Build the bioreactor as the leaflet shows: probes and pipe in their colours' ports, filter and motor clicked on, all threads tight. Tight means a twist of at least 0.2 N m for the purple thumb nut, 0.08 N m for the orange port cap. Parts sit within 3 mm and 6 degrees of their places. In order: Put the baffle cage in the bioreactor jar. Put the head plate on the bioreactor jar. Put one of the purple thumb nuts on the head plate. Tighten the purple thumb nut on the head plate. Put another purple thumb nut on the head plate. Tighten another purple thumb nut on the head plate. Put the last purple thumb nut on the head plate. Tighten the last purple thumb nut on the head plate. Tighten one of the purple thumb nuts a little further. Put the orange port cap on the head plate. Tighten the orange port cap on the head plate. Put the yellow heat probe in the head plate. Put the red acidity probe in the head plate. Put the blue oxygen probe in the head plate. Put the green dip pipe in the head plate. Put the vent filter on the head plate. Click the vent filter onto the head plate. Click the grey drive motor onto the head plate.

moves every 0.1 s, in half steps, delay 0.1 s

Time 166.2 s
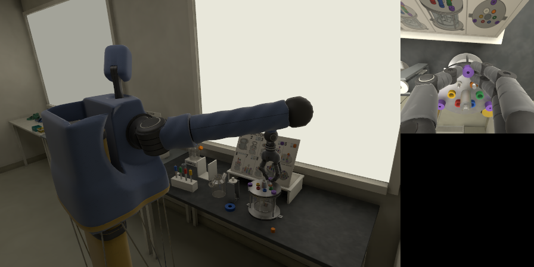C519 R592689591502600499571498429014t500480676i515516678m485517677e586564491

R498498498500596500500e502520498
R498498498500596500500
R498498498500598500500
R499498496500598500500e501516494
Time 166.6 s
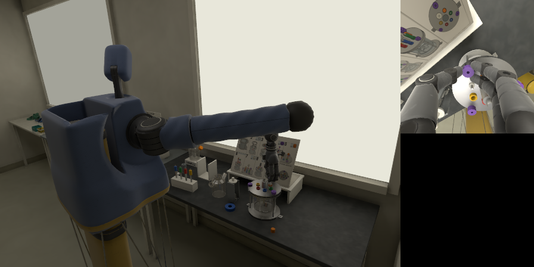C519 R592689591501600499506499400014t500480676i515516678m485517677e586568490

R497498495498598500500
R497498495498596500500
R497498495500598500500
R495498495500598500500e500518488
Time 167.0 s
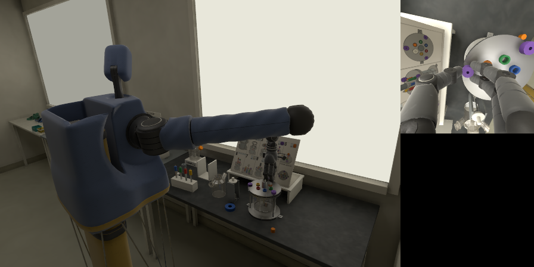C519 R592689591499600499431499428014t500479676i515516678m485516677e586572488

R495498495500596500500
R495498495500596500500
R495498495500596500500e501516494
R492498497500596502500
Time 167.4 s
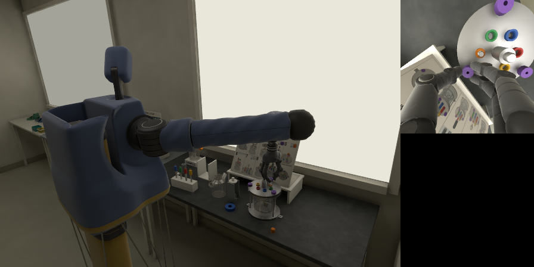C519 R592689591499600501400499491014t500479676i515516678m485516677e586575486

R492498497500596502500
R492498497500598500500e499516494
R492498497500598500500
R492498497500598500500
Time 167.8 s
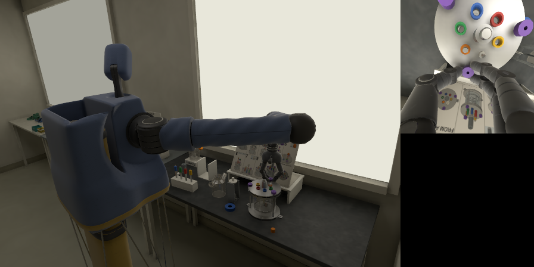C519 R592689590499600502415498552014t500479676i515515678m485516677e586577484

R492498499500598500500
R492498499500598500500
R492498501500596500500e500510500
R492498501500596500500
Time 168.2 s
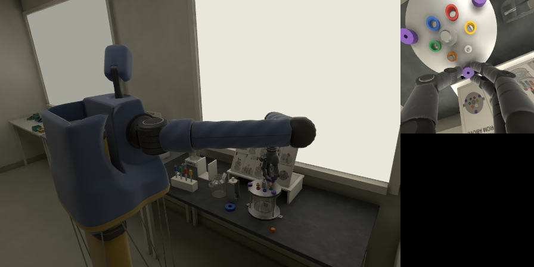C519 R592689590501600502472498596014t500480676i515516678m485517677e586581483

R492498501500596500500
R492498501500596500500e502514502
R493498503500596500500
R493498503500596500500
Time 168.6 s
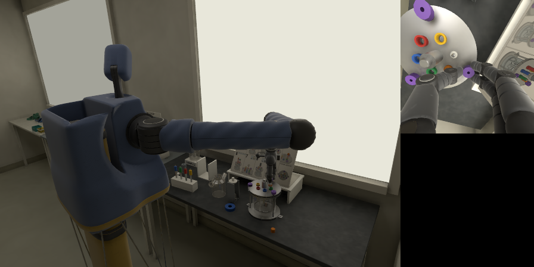C519 R592689590502600502542498591014t500481676i515516678m485518677e586583483

R495498503500598500500
R495498503500596500500
R496498501500564500500
R496498501500526500500
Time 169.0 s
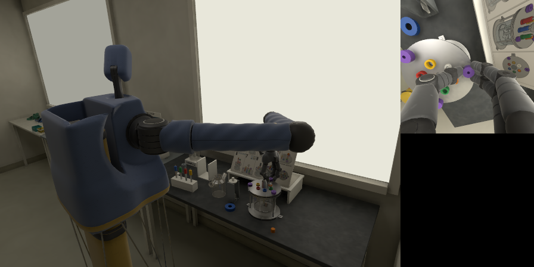C519 R591689591502600501591498540014t500481676i515516678m485518677e586586484

hold
hold
Rt500505498i500497499m500495499
R496496499500498500500t500501500i500499500m500499500e502472502
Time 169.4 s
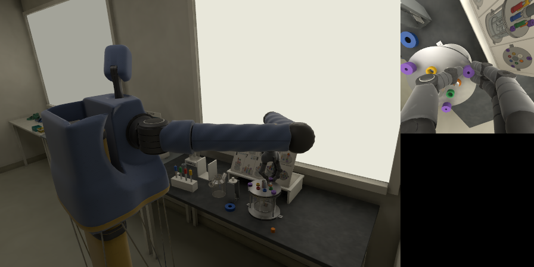C519 R591689591502600501595498530014t500481676i515516678m485518677e586587484

R496494499500488500500t500499500i500501500m500501500
R496490499500474500500t500497500i500502500m500502500
R496490497500454502500t500496500i500503500m500504500
R498490498498436502500
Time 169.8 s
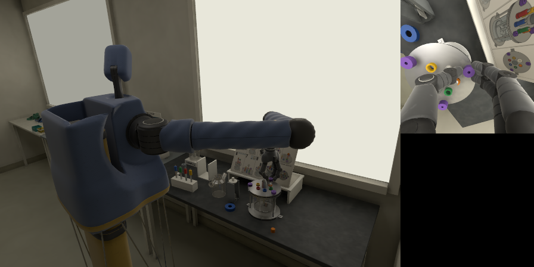C519 R591689591502600501590498543019t500479676i515519679m485520678e586582485

R498490498498426500500t500498500i500502499m500502499e499440508
R498492500500416500500e499440508
R498488498500404500500e498456502
R498490498500402500500m500499500e499480506
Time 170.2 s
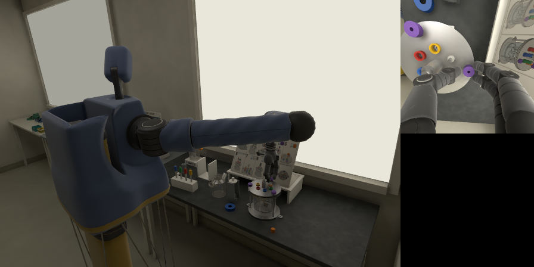C519 R592687590501600501552499585023t500476676i515521678m485522677e586575486

R499500496498406502500i500502500m500500501e500492502
R500496500500406502500
R498498500500406500500t500499500
R500494502500406500500e501488508
